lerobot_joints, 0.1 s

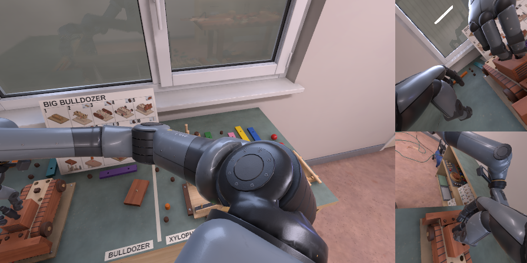R joints 62 26 -45 73 83 -76 -44, 632 12 153, 2 -5 -100, -1 100 -5, 22, tips 17 28 124, 25 66 124, 6 66 125, -13 40 66. L joints 40 23 -17 74 57 -53 -28, 742 123 126, 24 -24 -94, -68 65 -34, 35, tips 17 -11 123, 27 -81 125, 6 -44 75, -13 -41 67. Torso joints 674. Base. Head -58 42. Camera 95 -71 636, 39 -63 -67, -85 -53 0
{"right_j1.pos": 61.7, "right_j2.pos": 25.8, "right_j3.pos": -45.1, "right_j4.pos": 72.6, "right_j5.pos": 83.1, "right_j6.pos": -76.1, "right_j7.pos": -44.4, "right_grip.pos": 23, "right_thumb_x.pos": 17.0, "right_thumb_y.pos": 27.5, "right_thumb_z.pos": 123.8, "right_index_x.pos": 25.3, "right_index_y.pos": 66.1, "right_index_z.pos": 124.5, "right_middle_x.pos": 5.6, "right_middle_y.pos": 66.3, "right_middle_z.pos": 124.8, "right_ring_x.pos": -13.1, "right_ring_y.pos": 40.0, "right_ring_z.pos": 66.2, "left_j1.pos": 39.7, "left_j2.pos": 22.7, "left_j3.pos": -16.7, "left_j4.pos": 73.6, "left_j5.pos": 57.1, "left_j6.pos": -53.3, "left_j7.pos": -27.9, "left_grip.pos": 36, "left_thumb_x.pos": 17.2, "left_thumb_y.pos": -10.9, "left_thumb_z.pos": 123.2, "left_index_x.pos": 26.6, "left_index_y.pos": -80.6, "left_index_z.pos": 125.0, "left_middle_x.pos": 5.6, "left_middle_y.pos": -43.7, "left_middle_z.pos": 74.5, "left_ring_x.pos": -13.1, "left_ring_y.pos": -40.6, "left_ring_z.pos": 66.9, "t1.pos": 674.4, "forward.pos": 0.0, "left.pos": 0.0, "turn_left.pos": 0.0, "pan.pos": -57.9, "tilt.pos": 41.9}

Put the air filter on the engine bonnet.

{"right_j1.pos": 62.1, "right_j2.pos": 26.0, "right_j3.pos": -44.8, "right_j4.pos": 73.0, "right_j5.pos": 83.3, "right_j6.pos": -76.6, "right_j7.pos": -44.0, "right_grip.pos": 28, "right_thumb_x.pos": 17.0, "right_thumb_y.pos": 23.5, "right_thumb_z.pos": 123.8, "right_index_x.pos": 25.3, "right_index_y.pos": 70.1, "right_index_z.pos": 124.5, "right_middle_x.pos": 5.6, "right_middle_y.pos": 70.3, "right_middle_z.pos": 124.8, "right_ring_x.pos": -13.3, "right_ring_y.pos": 39.8, "right_ring_z.pos": 66.5, "left_j1.pos": 39.7, "left_j2.pos": 22.7, "left_j3.pos": -16.7, "left_j4.pos": 73.6, "left_j5.pos": 57.1, "left_j6.pos": -53.3, "left_j7.pos": -27.9, "left_grip.pos": 37, "left_thumb_x.pos": 16.8, "left_thumb_y.pos": -10.4, "left_thumb_z.pos": 123.2, "left_index_x.pos": 26.2, "left_index_y.pos": -80.2, "left_index_z.pos": 124.9, "left_middle_x.pos": 5.6, "left_middle_y.pos": -43.3, "left_middle_z.pos": 74.9, "left_ring_x.pos": -13.2, "left_ring_y.pos": -40.6, "left_ring_z.pos": 67.0, "t1.pos": 674.4, "forward.pos": 0.0, "left.pos": -0.1, "turn_left.pos": 0.0, "pan.pos": -57.9, "tilt.pos": 41.9}
